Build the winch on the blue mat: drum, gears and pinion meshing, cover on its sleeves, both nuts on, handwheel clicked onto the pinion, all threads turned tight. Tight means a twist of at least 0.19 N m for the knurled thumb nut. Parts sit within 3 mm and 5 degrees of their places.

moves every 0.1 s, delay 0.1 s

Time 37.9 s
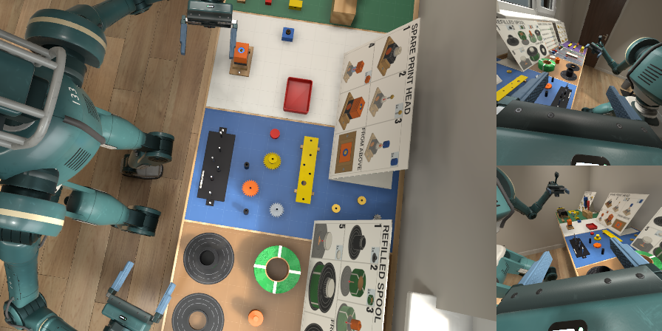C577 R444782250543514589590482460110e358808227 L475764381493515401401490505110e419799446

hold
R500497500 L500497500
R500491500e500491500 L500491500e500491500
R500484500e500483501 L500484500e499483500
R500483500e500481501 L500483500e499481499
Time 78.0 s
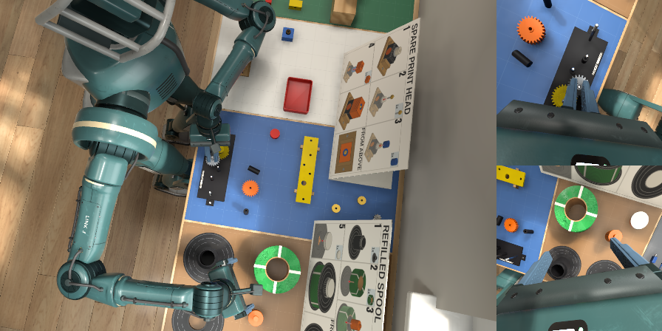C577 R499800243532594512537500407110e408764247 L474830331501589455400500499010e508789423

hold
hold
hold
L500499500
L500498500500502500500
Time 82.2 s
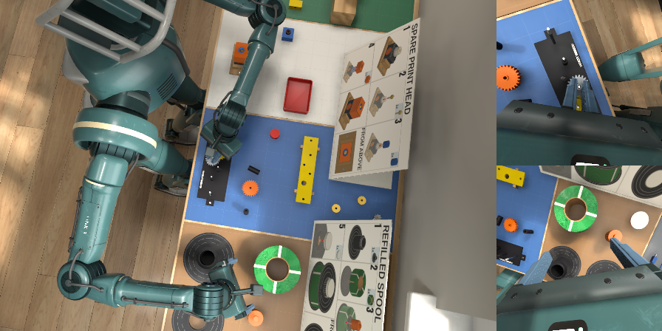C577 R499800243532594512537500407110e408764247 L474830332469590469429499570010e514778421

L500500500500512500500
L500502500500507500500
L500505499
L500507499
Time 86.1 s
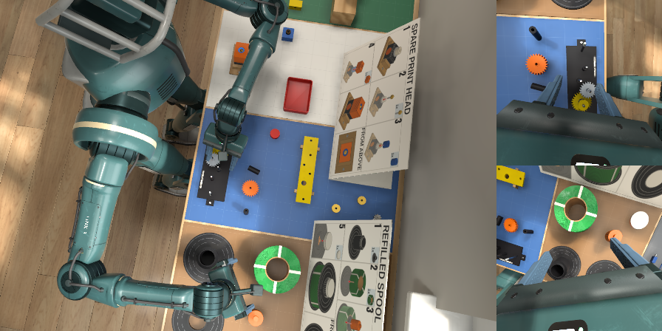C577 R499800243532594512537500407110e408764247 L482820325484590460407499536066e515775418

L520500486501482499500
L520500486501483500500
L521500486501483500500
L520500486501482499500
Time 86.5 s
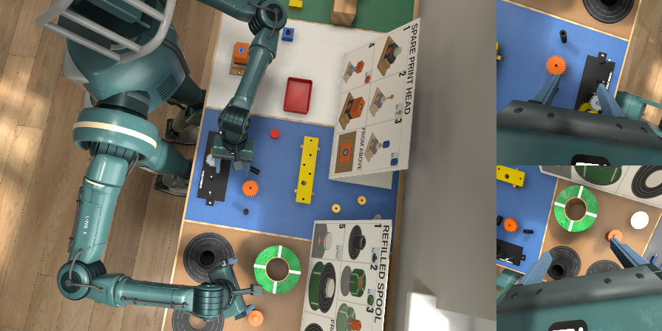C577 R499800243532594512537500407110e408764247 L490821319495591459401499510070e514775414

L520501486501482499500
L519505486501483500500
L518509488501485500500
L513515492501489499500
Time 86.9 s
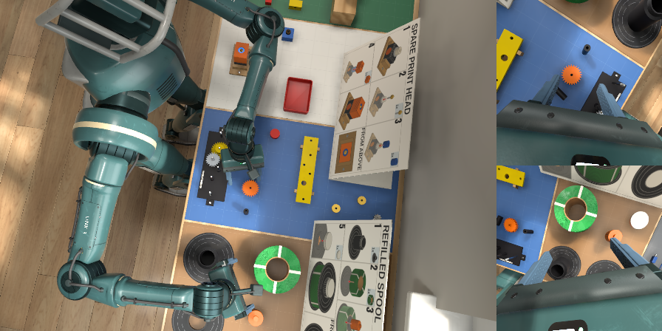C577 R499800243532594512537500407110e408764247 L499821313506592461401499484070e512775408

L507518495500493499500
L503514498
L501507500
L501502500500500500500
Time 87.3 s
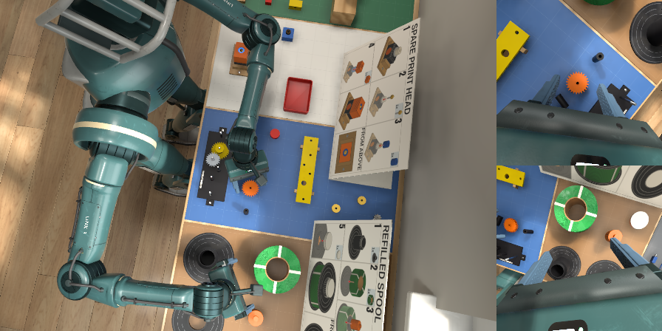C577 R499800243532594512537500407110e408764247 L503828310511592462404500472070e510777405

L500501500
hold
hold
hold
L500507499
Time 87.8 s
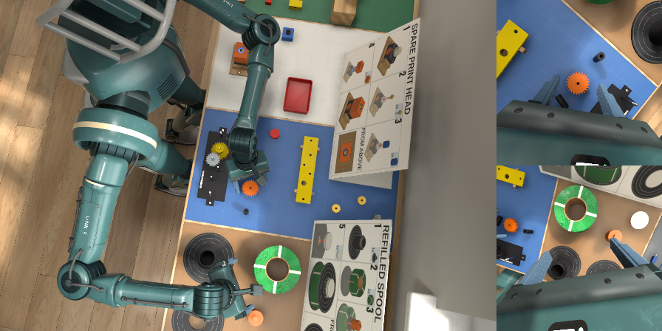C577 R499800243532594512537500407110e408764247 L503828310511592462404500472070e510777405

L499515498
L499519498
L500518500
L500512500
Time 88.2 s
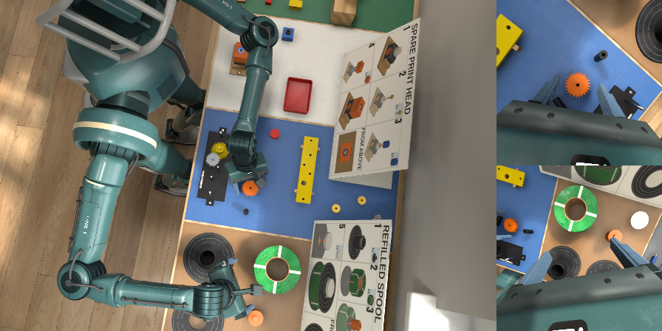C577 R499800243532594512537500407110e408764247 L503834309511592462404500472070e509780405

L500507501
L500503500
hold
hold
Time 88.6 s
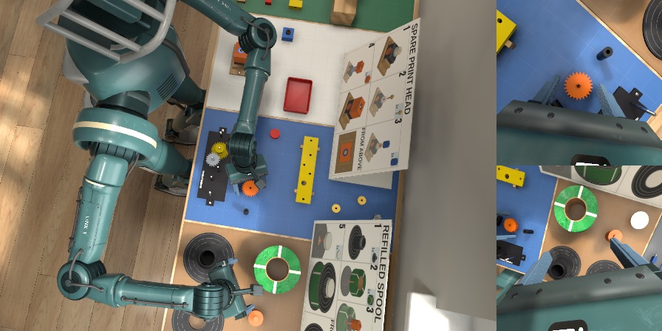C577 R499800243532594512537500407110e408764247 L503837310511592462404500472070e508781405

L500499500500500500472
hold
hold
hold
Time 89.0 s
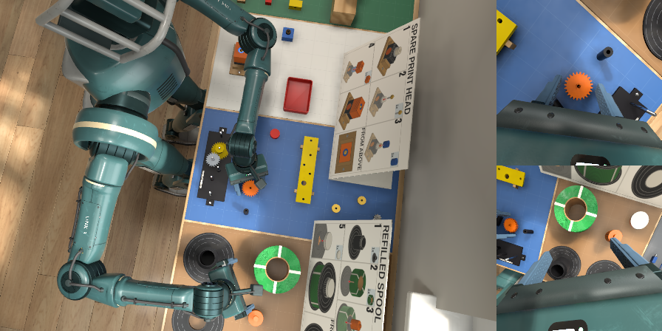C577 R499800243532594512537500407110e408764247 L503837310511592462404500472060e508781405

hold
hold
hold
L500500500500500500490
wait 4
L500489500
L499476500
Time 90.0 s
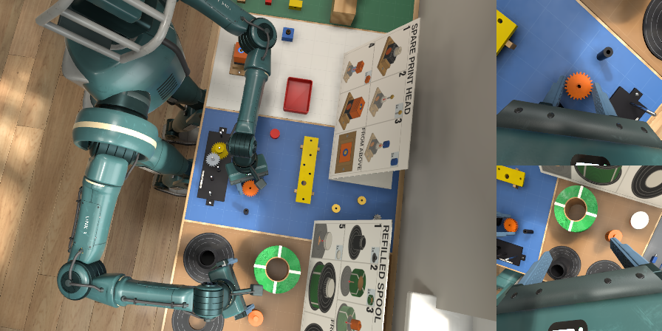C577 R499800243532594512537500407110e408764247 L503837310511592462404500472050e508781405

L496462502
L491456505500501500500
L476466514500502500500
L462482522501503500500
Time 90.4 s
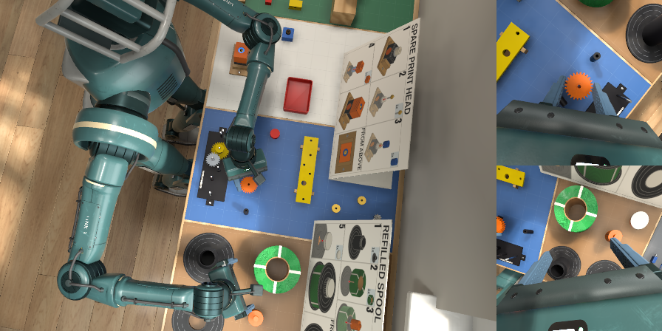C577 R499800243532594512537500407110e408764247 L501823311511592462404500473050e511775405

L456494527501504500500
L457501526501504500500
L468509520
L480514512500502500500
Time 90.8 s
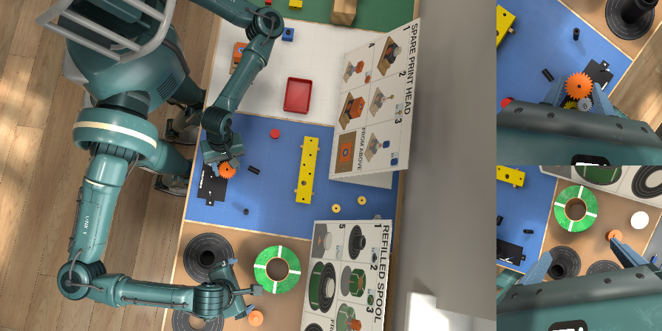C577 R499800243532594512537500407110e408764247 L484818321509592462403500478050e512776409

L491512505
L497507501
L500504500
hold
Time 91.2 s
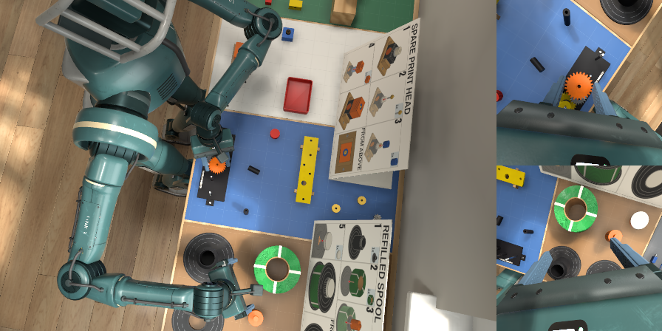C577 R499800243532594512537500407110e408764247 L479822324508592461402500479050e511779411

hold
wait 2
L500501500
L501502501500499500500
L501504501
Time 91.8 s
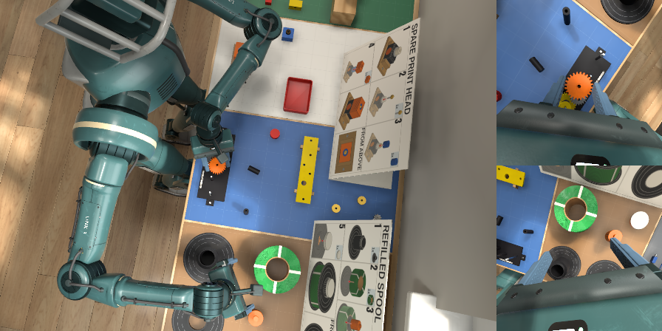C577 R499800243532594512537500407110e408764247 L479823324508592462402500479050e511779411

L501505500
L500505500
L500505500
L500506500
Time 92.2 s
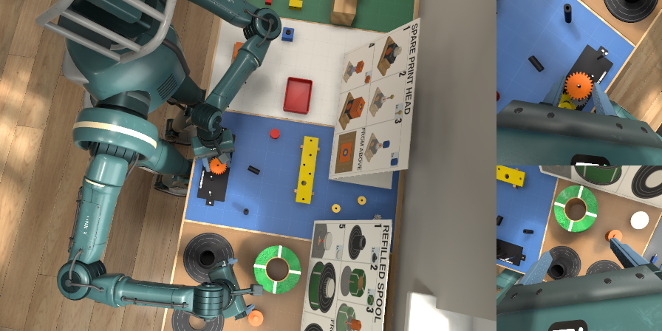C577 R499800243532594512537500407110e408764247 L479825324509592462402500478050e511780411

L500506500
L500506500
L500506500
L500506500
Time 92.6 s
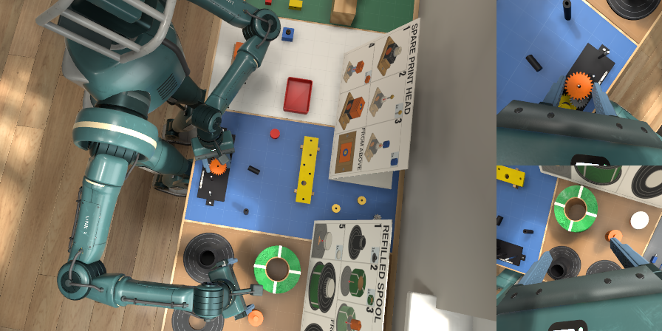C577 R499800243532594512537500407110e408764247 L479828324509592462402500478050e511781412

L500506500
L500506500
L501505500
L501505500
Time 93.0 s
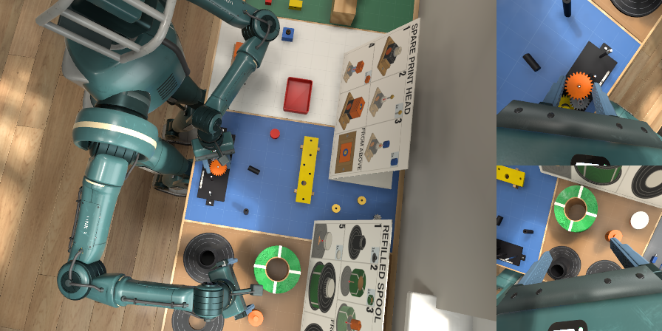C577 R499800243532594512537500407110e408764247 L479830324509592462402500478050e510782412

L500506501
L500506501
L501505500
hold
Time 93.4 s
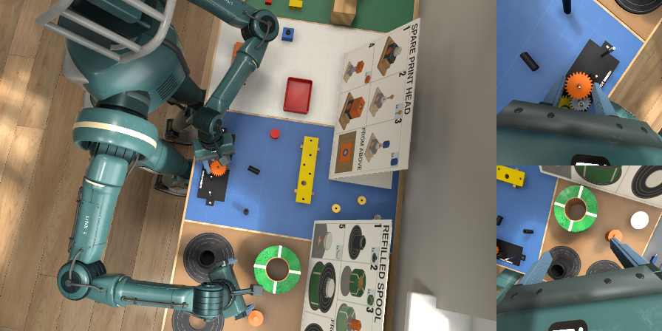C577 R499800243532594512537500407110e408764247 L479832324509592461402500478050e510783413

hold
hold
L500500500500500500500
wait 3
R508501508500502499460 L500500500500500500511
R515502516500504497460
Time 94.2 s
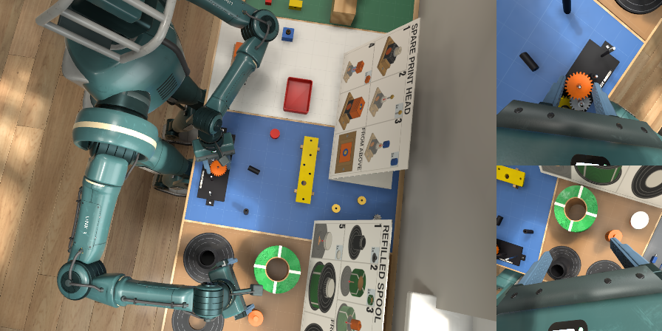C577 R499800244532594512536500407110e408764247 L479832324508592461402500479050e510783413

R516502518500504497460 L500497500
R513502515500504498460 L500494500
R512502513501503498460 L500492500
R512502512501503497460 L500492500501500500500
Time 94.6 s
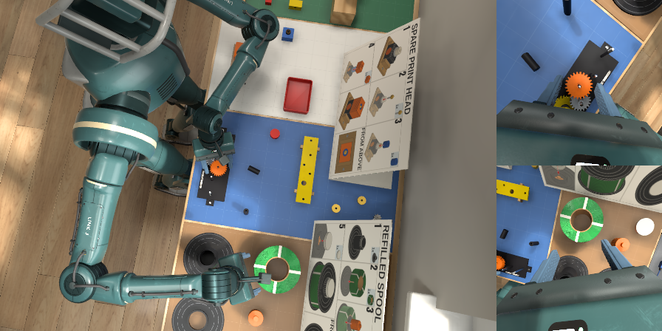C577 R505801251536593510531499405075e411762246 L479831325508592461402500479061e510783413

R511502511500503497467e506500499 L500492500
R510502511500504498500e509523504 L500492500
R511502512500504498500e518560516 L501490502
R514502515501503498500e529575526 L503488503499499500500
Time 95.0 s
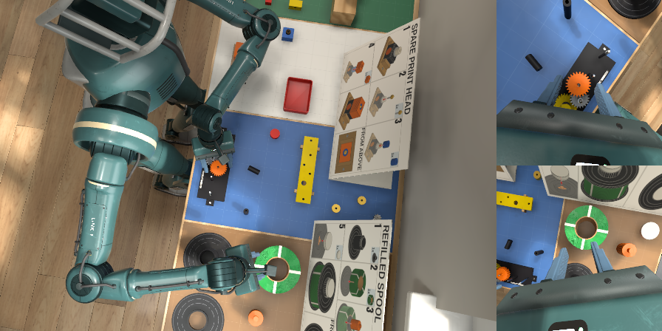C577 R510802255540591509525498403039e413764246 L479827325508592462402500479061e511781412

R515502517501502498500e531560527 L504488505
R514502516500502498500e527542525 L503488505500499500500
R513502514500503498500e524534524 L503488505
R514503515500504497500e525532526 L504488507500499500500
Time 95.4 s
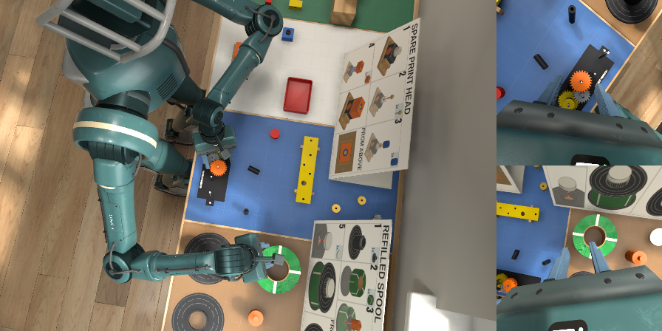C577 R516803262543590508522498402038e426789256 L480822327509592461403500477061e512779413

R522504524500506496500e536539540 L513489520500496500500
R531505534500508495500e546542556 L523490535501494500500
R537505540501510494500e547536564 L529491544501493501500
R538505541501510493500e541527565 L530490545501493501500
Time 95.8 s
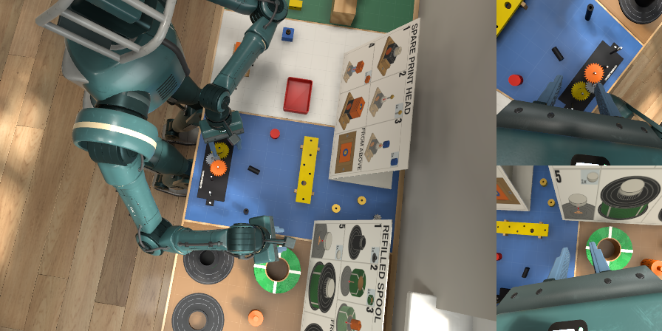C577 R526805273550587504512498401038e441805273 L487817337511592463404500471061e515777422

R537505541500510493500e534519565 L529490544501492500500
R536506540500510493500e528512565 L529491544501492500500
R537506540500511493500e523506566 L529491545501492500500
R537506539500510494500e519501565 L529491545501493500500
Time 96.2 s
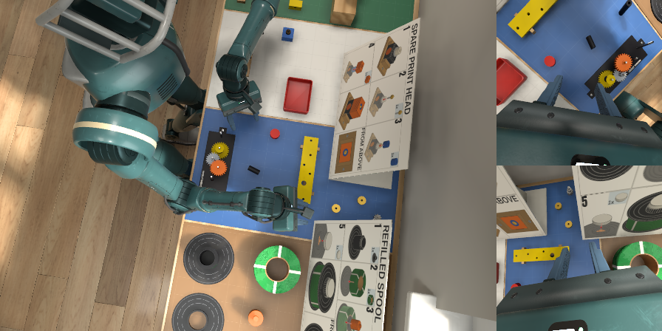C577 R542807290558581497496499400038e456814301 L500813356515593465408499460061e517773444

R534509531500508495500e514497555 L529490544501493500500
R531515521500506496500e509495540 L529491544501492500500
R526518510500504497500e506496522 L528491545501492500500
R520517502e504497509 L527491546501492500500
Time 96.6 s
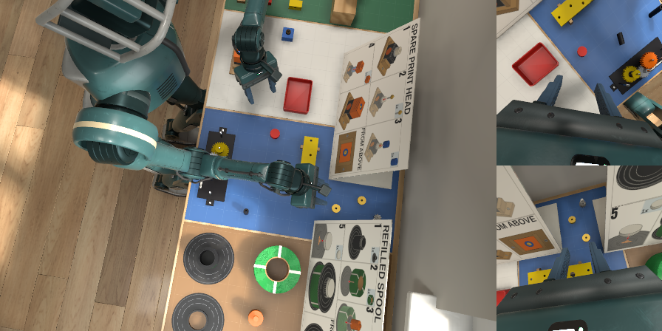C577 R557811303563577491485500401038e463813324 L513809375518593468413500450061e512767465

R512513498 L524491547501492501500
R506507498 L521491549501492501500
R502503498 L518492551501491500500
R501501499 L514492552501490500500
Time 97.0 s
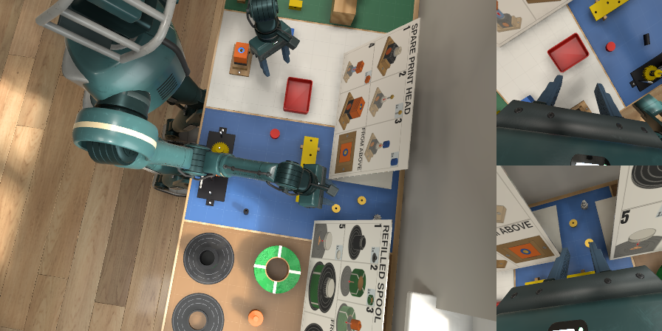C577 R562816302563577490485500401038e465812327 L523805396521593471420499440061e501760484

L510493552501490500500
R500500500 L507493553501490500500
L505494553501490501500
L505494550501490501500
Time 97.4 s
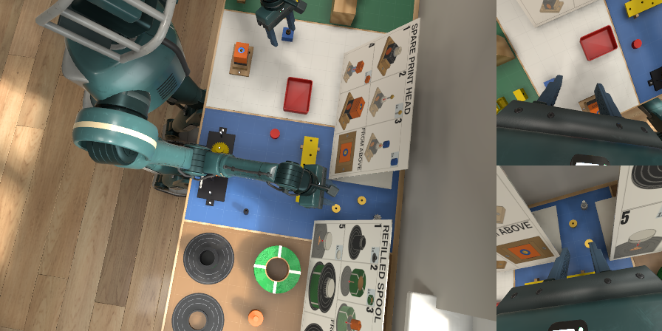C577 R562816302563577490485500401038e465812326 L527802419525594475430500429061e484753499

L504495539501492500500
L502496527500495500500
L501498514
L501500505
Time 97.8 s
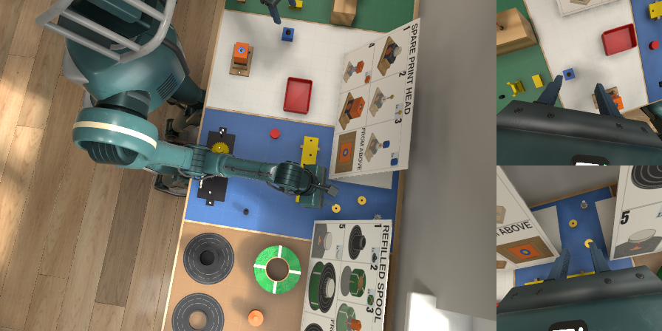C577 R562816302563577490485500401038e465812326 L528800434527594478437500422061e470747506

hold
L500500500501499500500
hold
L500500500500500500500
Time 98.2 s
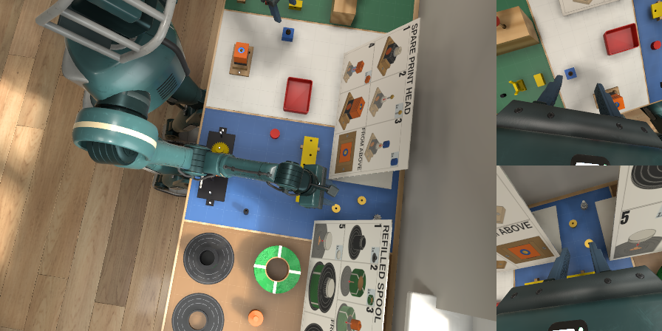C577 R562816302563577490485500401038e465812326 L528800434527594479438500422061e469747507

hold
hold
R509500499
R518500497
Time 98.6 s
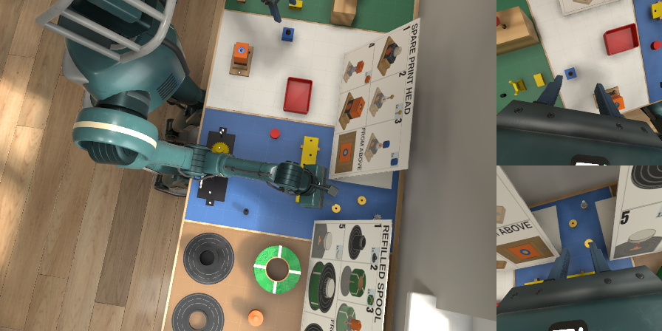C577 R562816302563577490485500401038e465812326 L528800434527594479438500422061e469747507

R523500496
R525500496
R526500497
R525499497e519486499
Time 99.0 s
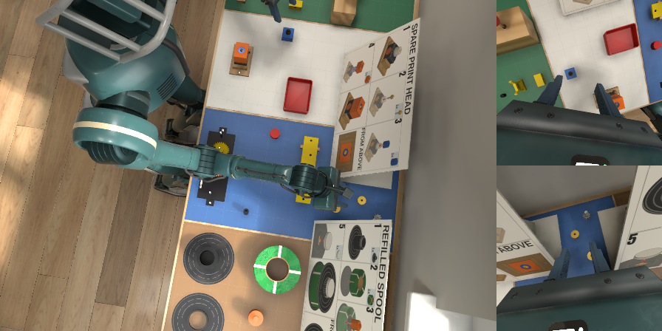C577 R572816301563577490485500401038e472808325 L528800434527594479438500422061e469747507

R522499497e517487500
R519500498500500500540e513489499
R511500495500500499540
R502499492500500499540
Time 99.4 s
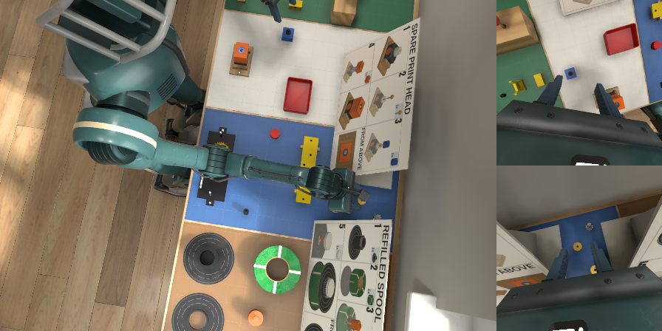C577 R581816299563577490485500401046e479802324 L528800434527594479438500422061e469747507

R498500491500500500540
R498500491500500500540
R499500492500500500539
R499500491
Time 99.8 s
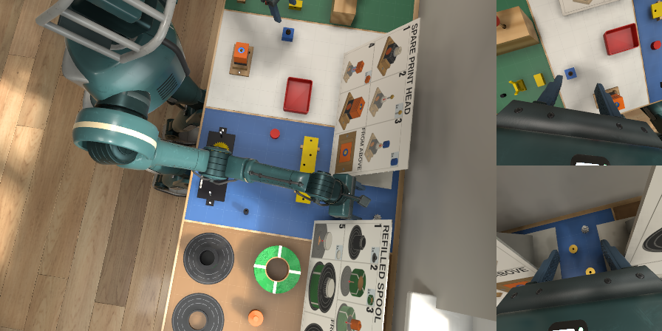C577 R581816296564576490485500401082e479802322 L528800434527594479438500422061e469747507

R499500490
R499500491500500500514e501499501
R499500494
hold
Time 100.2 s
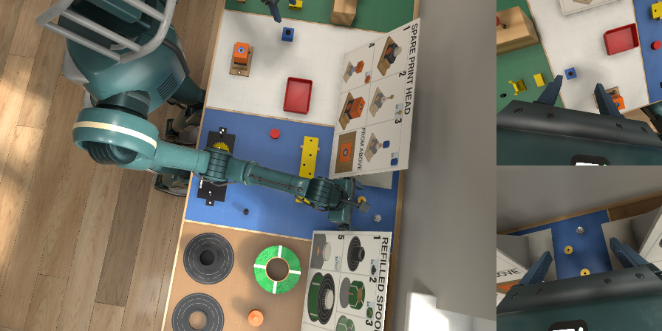C577 R581816292563577490485500401109e480801321 L528800434527594479438500422061e469747507

hold
R500500500500500500479
hold
hold
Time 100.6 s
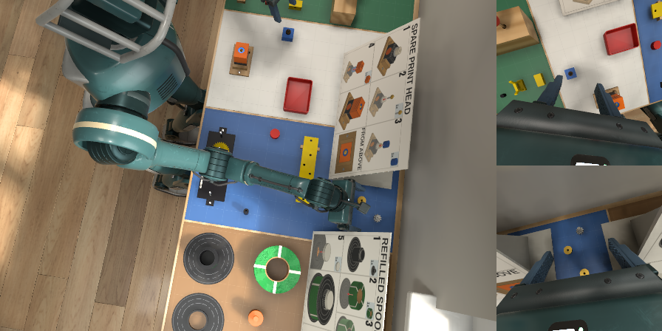C577 R580816292563577490484500401100e480801321 L528800434527594479438500422061e469747507

hold
hold
hold
R508507499500500501460
R518514497500500501460
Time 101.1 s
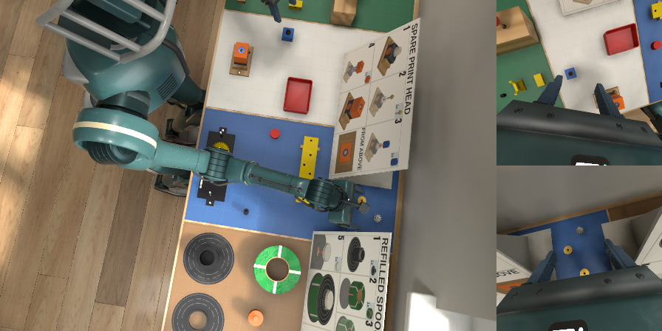C577 R580816292563577490485500401088e480801321 L528800434527594479438500422061e469747507

R528520495500500502460e519480494
R532523495500500502461e524473493
R530519497e524472490
R524513497500500501500
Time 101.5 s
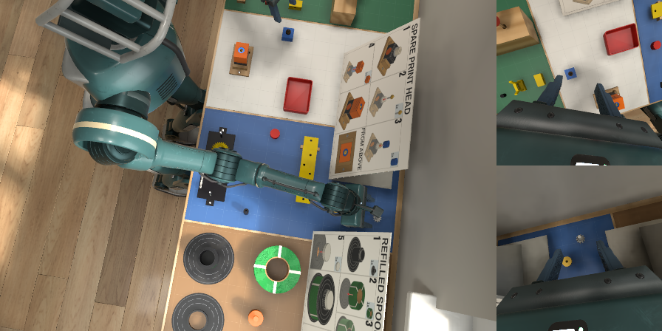C577 R591824290561578490485500401059e487793319 L528800434527594479438500422061e469747507

R515506498
R507502499
R502501500
hold
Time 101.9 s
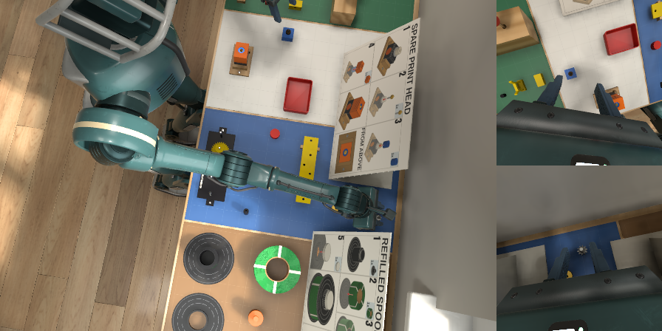C577 R598827289560579490485500401038e493785315 L528800434527594479438500422061e469747507

hold
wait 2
R504506498
R506513497500500499500
R505515497
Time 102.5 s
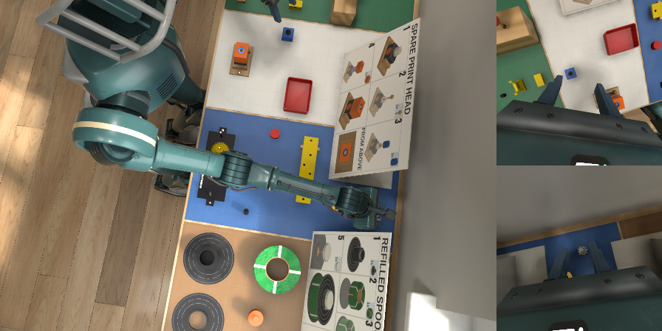C577 R599829289560579490485500401038e493784314 L528800434527594479438500422061e469747507

R501515499
R500510500
R500506500
R501502500
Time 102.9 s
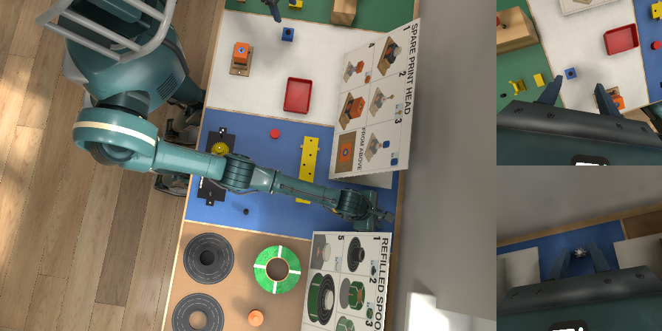C577 R600835288561579490485500401038e494782312 L528800434527594479438500422061e469747507

hold
hold
R500500500501500500469
hold
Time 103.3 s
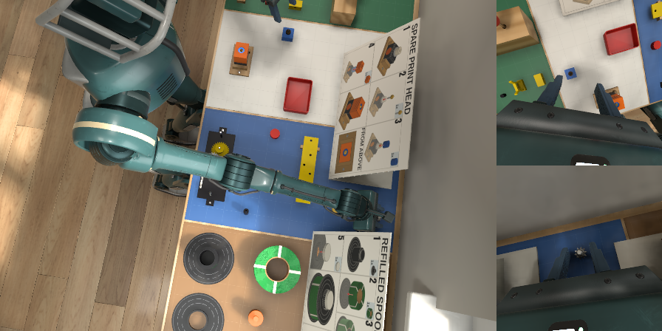C577 R600835288561578490484500401038e494782312 L528800434527594479438500422061e469747507

R500500500500500500500
hold
hold
hold
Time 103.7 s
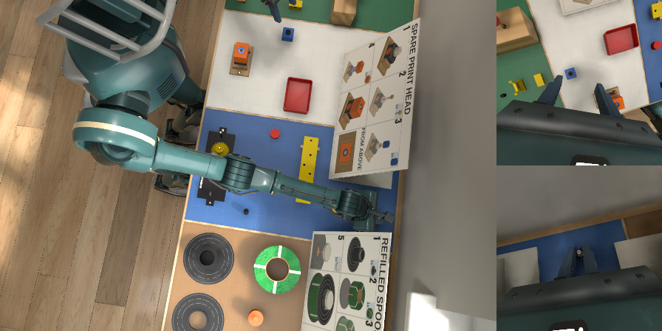C577 R600835288561578491484500401013e495782312 L528800434527594479438500422061e469747507

hold
hold
R500489500
R499475500
R496461501500498500500
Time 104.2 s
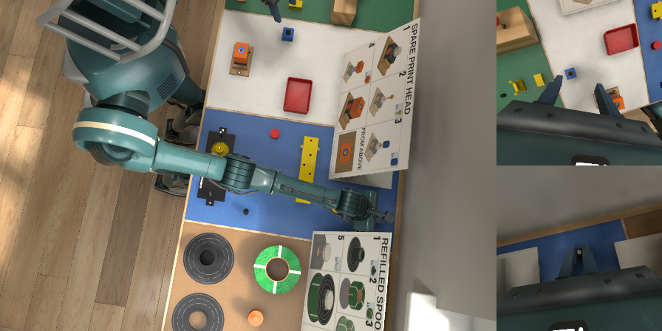C577 R600834288561579491485500401013e494782312 L528800434527594479438500422061e469747507

R489456503500496500500
R474468506500492501500
R460483511500487501500
R451495513500484500500e470538510
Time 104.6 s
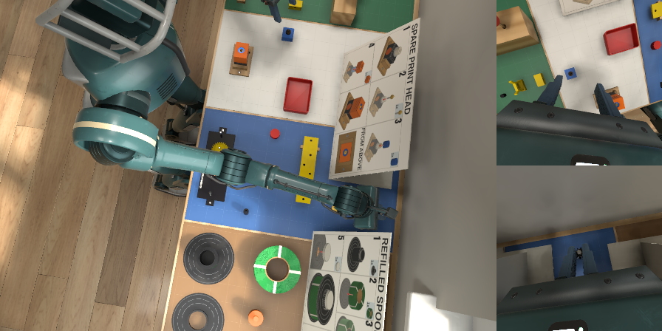C577 R595817290562579494491500400013e491788317 L528800434527594479438500422061e469747507

R447499514501482500500
R445501514501482501500
R444501514501482501500
R444501514500481500500
